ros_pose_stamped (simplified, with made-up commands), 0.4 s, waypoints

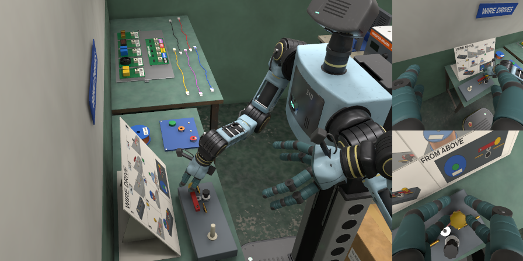R 450 -64 92, 35 -17 -92, -45 -90 0, 20, tips 18 -18 131, 19 18 131, -19 20 132, -19 -19 132. L 328 332 510, 74 -44 -51, -45 -89 10, 112, tips 19 66 131, 19 -66 131, -19 -66 131, -19 66 131. Base. Camera 596 837 1056, -15 -77 -62, -98 18 1
right_pose: {position: {x: 0.4504, y: -0.0643, z: 0.0921}, orientation: {x: 0.954, y: -0.224, z: 0.192, w: 0.045}}
right_gripper: {position: 0.0201}
right_thumb: {thumb_x: 0.0183, thumb_y: -0.0184, thumb_z: 0.1311}
right_index: {index_x: 0.0186, index_y: 0.0180, index_z: 0.1310}
right_middle: {middle_x: -0.0186, middle_y: 0.0201, middle_z: 0.1317}
right_ring: {ring_x: -0.0186, ring_y: -0.0194, ring_z: 0.1316}
left_pose: {position: {x: 0.3284, y: 0.3323, z: 0.5102}, orientation: {x: 0.851, y: -0.180, z: 0.468, w: 0.157}}
left_gripper: {position: 0.1117}
left_thumb: {thumb_x: 0.0186, thumb_y: 0.0661, thumb_z: 0.1310}
left_index: {index_x: 0.0186, index_y: -0.0661, index_z: 0.1310}
left_middle: {middle_x: -0.0186, middle_y: -0.0661, middle_z: 0.1310}
left_ring: {ring_x: -0.0186, ring_y: 0.0662, ring_z: 0.1310}
base: {forward: 0.0000, left: 0.0000, turn_left: 0.000}

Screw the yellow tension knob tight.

right_pose: {position: {x: 0.4499, y: -0.0643, z: 0.0925}, orientation: {x: 0.954, y: -0.225, z: 0.191, w: 0.047}}
right_gripper: {position: 0.0357}
right_thumb: {thumb_x: 0.0183, thumb_y: -0.0273, thumb_z: 0.1311}
right_index: {index_x: 0.0186, index_y: 0.0270, index_z: 0.1310}
right_middle: {middle_x: -0.0186, middle_y: 0.0159, middle_z: 0.1276}
right_ring: {ring_x: -0.0186, ring_y: -0.0156, ring_z: 0.1277}
left_pose: {position: {x: 0.3281, y: 0.3321, z: 0.5104}, orientation: {x: 0.850, y: -0.180, z: 0.469, w: 0.157}}
base: {forward: 0.0000, left: -0.0002, turn_left: 0.000}
